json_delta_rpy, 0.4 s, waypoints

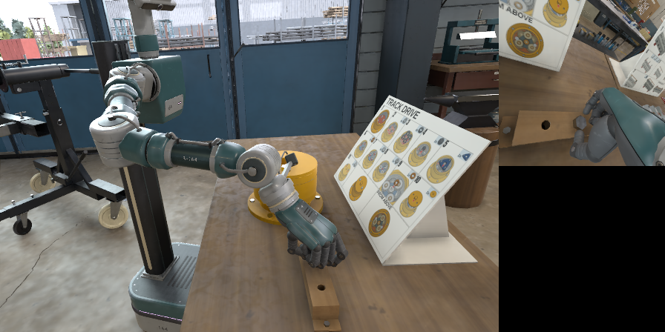R 660 -496 41, -1 1 -100, 96 -26 -1, 18, tips 17 24 106, 17 70 107, 6 44 74, -10 40 66, -22 39 59. Base. Camera 687 -963 453, -27 87 -40, 96 27 -6

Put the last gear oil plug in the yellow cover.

{"arm": {"position": {"x": 0.4, "y": 0.2, "z": -8.9}, "rotation": {"roll": -0.1, "pitch": -0.1, "yaw": 0.0}, "grip": 0.21, "thumb": {"thumb_x": 0.5, "thumb_y": 0.0, "thumb_z": 0.5}, "index": {"index_x": 0.0, "index_y": 0.3, "index_z": 0.6}, "middle": {"middle_x": 0.0, "middle_y": 0.1, "middle_z": 0.2}, "ring": {"ring_x": 0.0, "ring_y": 0.1, "ring_z": 0.3}, "little": {"little_x": 0.4, "little_y": 0.5, "little_z": 0.4}}, "base": {"forward": 0.1, "left": -0.2, "turn_left": 0.0}}
